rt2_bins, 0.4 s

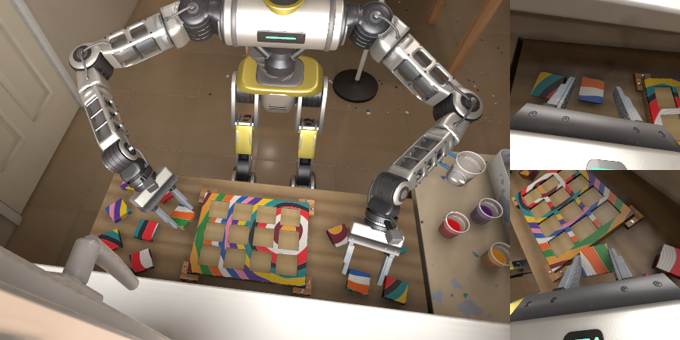R 490 -223 853, 31 61 -73, 89 -45 0, 49. L 598 227 853, 69 -16 -70, -23 -97 0, 70. Base. Camera 842 13 1643, -54 -6 -84, -10 100 -2

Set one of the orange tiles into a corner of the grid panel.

0 146 147 136 129 128 69 165 128 128 128 128 128 128 93 128 128 128
